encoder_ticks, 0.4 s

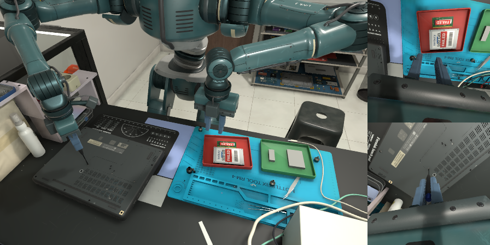R joints 94 31 -110 88 -85 73 -89, 501 -148 126, -2 0 -100, 59 80 -1, 10. L joints 99 61 -112 132 -95 77 -112, 328 224 150, -1 0 -100, 4 100 0, 28. Torso joints 413. Base. Camera 824 327 625, -69 -28 -67, -35 94 -3
3119,2401,801,3044,1086,2881,1040,10,3177,2744,778,3546,967,2929,771,28,413,0,0,2048

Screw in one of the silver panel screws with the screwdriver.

3123,2396,789,3043,1088,2873,1675,0,3178,2744,779,3545,971,2931,770,28,412,0,0,2048
